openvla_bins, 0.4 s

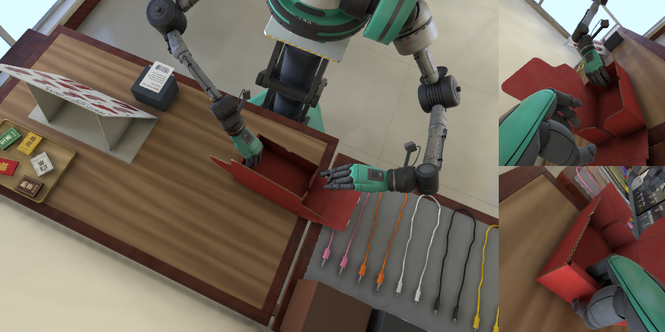R -5 -34 1012, -15 45 88, 84 52 -12, 3, tips 16 39 122, 22 57 124, 4 58 124, -12 59 121, -28 58 109. L 263 48 875, -44 35 83, 87 38 30, 50, tips 15 -22 124, 21 -103 125, 4 -71 125, -13 -70 122, -28 -104 102. Base. Camera 975, 3 -33 -94

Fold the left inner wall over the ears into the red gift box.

128 128 128 128 128 128 0 128 128 128 128 128 128 128 128 128 128 128 128 128 128 128 167 139 122 127 122 110 117 128 128 128 128 137 128 128 130 128 128 130 128 128 134 131 128 128 128
